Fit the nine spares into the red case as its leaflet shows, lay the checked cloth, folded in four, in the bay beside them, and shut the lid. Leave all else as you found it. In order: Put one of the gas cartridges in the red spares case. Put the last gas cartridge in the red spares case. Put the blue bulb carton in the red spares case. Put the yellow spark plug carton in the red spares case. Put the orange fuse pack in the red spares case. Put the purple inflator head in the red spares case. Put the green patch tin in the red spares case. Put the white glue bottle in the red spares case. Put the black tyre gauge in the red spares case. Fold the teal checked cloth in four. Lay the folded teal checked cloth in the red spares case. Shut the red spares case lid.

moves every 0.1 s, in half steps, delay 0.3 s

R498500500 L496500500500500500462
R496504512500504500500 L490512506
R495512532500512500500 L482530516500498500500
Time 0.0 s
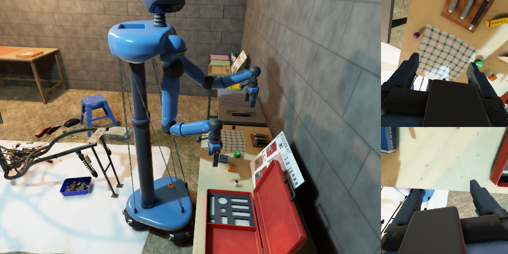C530 R536711518500600500516500401094e470678558 L608671626500600500516500401094e533639643

R493520556500522500500 L473554531500496500500
R492526578500528500500 L465574543500494500500
R492528586500530498500 L461584547500494500500
R492526582502530498500 L459586547500494500500
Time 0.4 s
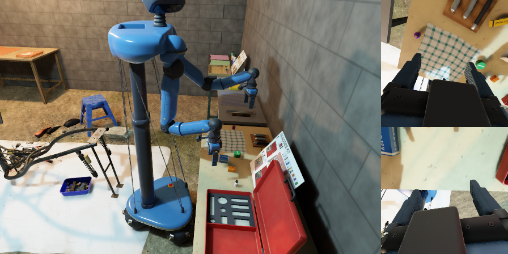C530 R536713522500600499510499400094e468678558 L606676629500600500517500401078e531641644

R493522564502524500500 L457584549500492498500
R495516544502516500500 L455580553500492498500
R496510524502510498500 L451572557500492500500
L445564563500490500500
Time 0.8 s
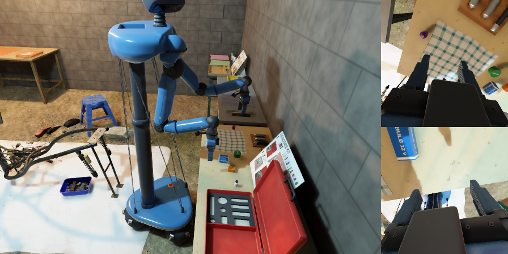C530 R534719541500600499488499401094e457676558 L598694639500600500522500402056e522654650

L441552569500490500500
L438542573500490500500
L434530577502490500500
R498500500 L434520579502490500500
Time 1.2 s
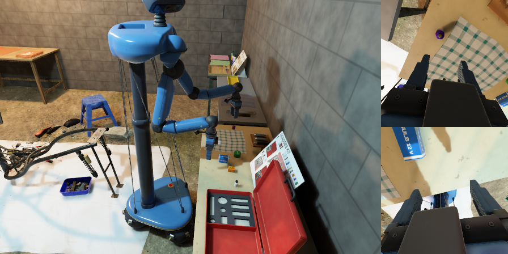C530 R534721545500600500481500402094e454675557 L588710653500600499529499404056e509664656

L434512579500488500500
L432508581500488502500
L432506581502488502500
L434506581502488500500
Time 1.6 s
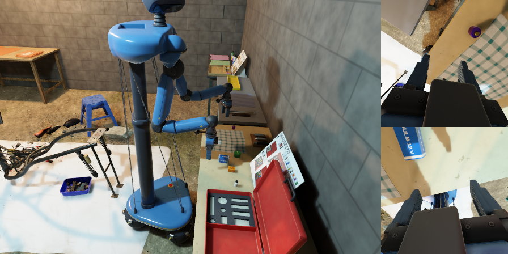C530 R534720545500600500481500402094e455675557 L574716670501600500536499407056e495671662

L432504581500490500500
L432504581500490500500
L432506581502488500500
L432506581502488502500
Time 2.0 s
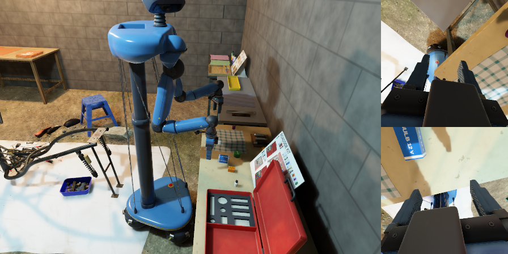C530 R534720545500600500482500402094e454675557 L559717688500600500545500411056e483675666

L434504581500488502500
L434504581500488500500
L434504583502488500500
L432504583502490502500
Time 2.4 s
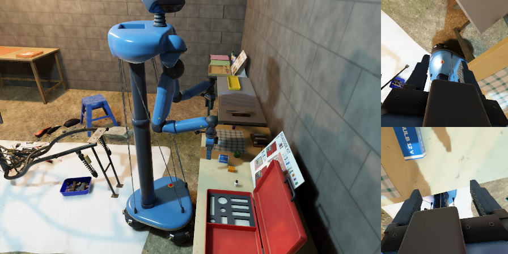C530 R534720545500600500482500402094e455675557 L544718707500600500552499415056e475677668

L432506581502490502500
L434504581502488500500
L434504583500488500500
L434504583500488502500
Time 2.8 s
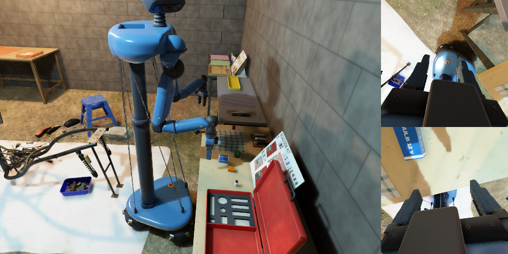C530 R534720545500600500482500402094e455675557 L530719725500600499559499420056e472677670

L434504583502488502500
L434504585502488500500
L432504583502490500500
L432504583502490500500
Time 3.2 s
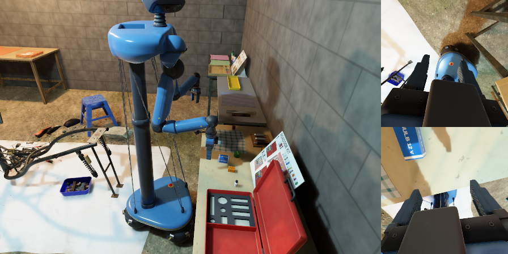C530 R534720545500600500482500402094e455675557 L515720743500600499567499425056e471676676

L434504583502488502500
L434504583500488502500
L436504581500488500500
L440504575502490500500
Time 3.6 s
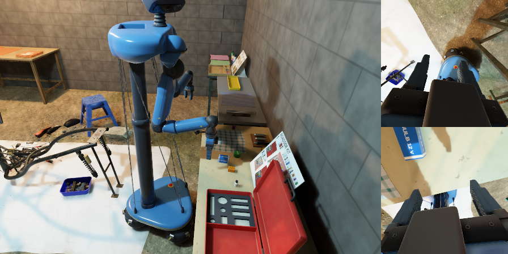C530 R534720545500600500482500402094e455675557 L500721761501600500573499431056e470674685

L451502561502492500500
L467500541502494500500
L480500520
L492500508
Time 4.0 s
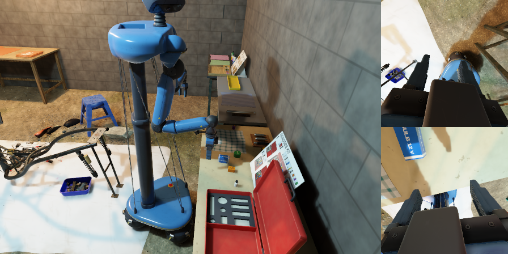C530 R534720545500600500482500402094e455675557 L487722778501600500578499438056e469669699

hold
hold
L498500498
hold
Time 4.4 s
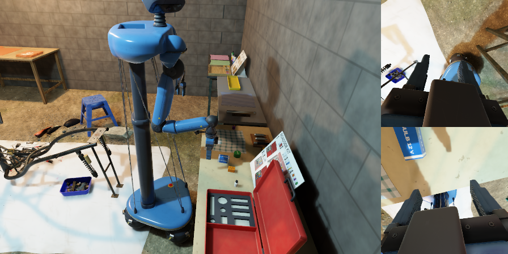C530 R534720545500600500482500402094e455675557 L484722783501600500579500439056e468667704

hold
R496500498
hold
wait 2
B501499497
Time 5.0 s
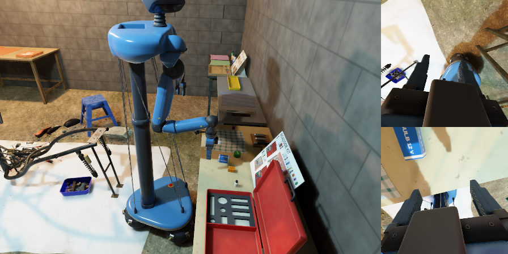C530 R534720545500600500482500402094e454675557 L484722783501600500579500439056e468667703

B502497491
B504494482
R500502498 B507491472
B509488462
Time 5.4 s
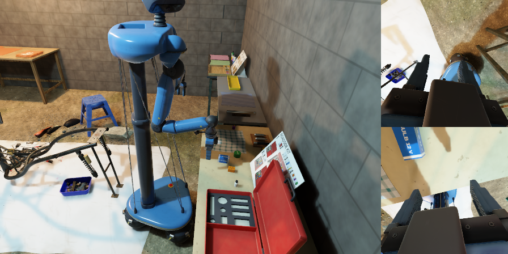C530 R534720544500600500481500402094e454675557 L485723782501600500579500438056e468667703

B511485454
B512483447
B514481441
B515479434
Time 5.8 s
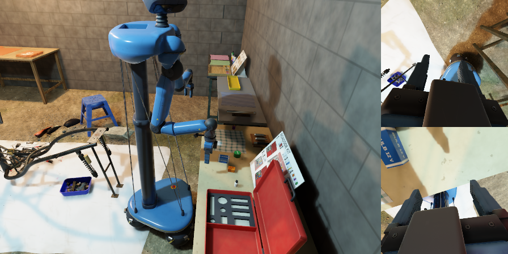C530 R532720533500600500471500404094e454675553 L506723774501600500573500431056e480667698

B516477429
B516475426
B517474423
B518474421
